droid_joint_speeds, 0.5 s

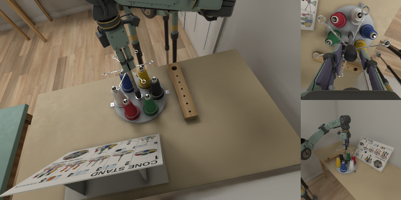R joints -33 106 62 111 63 109 162, 577 -175 271, 0 0 -100, -94 -35 0, 40. Torso joints 600. Base. Camera 973 -106 646, -50 -2 -87, 18 97 -13

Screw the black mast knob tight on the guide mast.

[0.09, 0.17, -0.08, -0.19, -0.14, 0.08, -0.15, 0.63, 0.000, 0.000, 0.000, 0.000]
